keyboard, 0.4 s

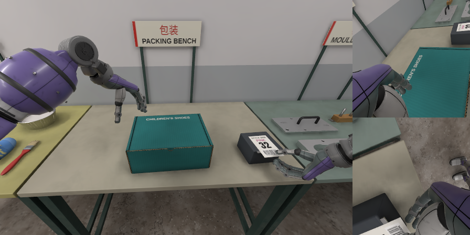R 367 408 367, -61 31 73, 4 93 -37, 17, tips 15 31 124, 21 63 125, 4 61 125, -13 62 122. L -152 267 433, 6 98 -18, -61 -10 -78, 93, tips 15 7 125, 21 -100 126, 4 -101 125, -12 -101 122. Base. Head 0 33. Camera 486, 0 55 84, 100 0 0

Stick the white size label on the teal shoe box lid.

R> a5 w12 x13 thumb 0 5 0 index 0 -5 0 middle 0 -6 0 ring 0 -6 0
